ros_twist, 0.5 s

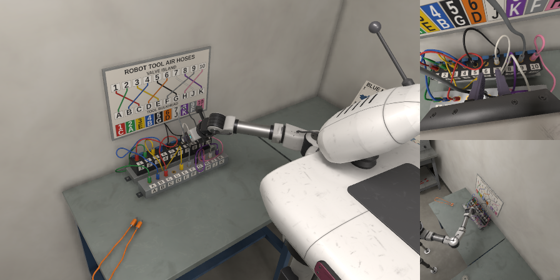R 911 29 165, 69 17 -71, 25 -97 1, 24. Base. Camera -142 542 1025, 69 -41 -60, -47 -88 6

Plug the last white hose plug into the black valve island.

twist: {linear: {x: -0.203, y: 0.114, z: 0.027}, angular: {x: -0.23, y: 0.42, z: 0.88}}
gripper: {position: 0.024}
cmd_vel: {linear: {x: 0.000, y: 0.000}, angular: {z: 0.000}}
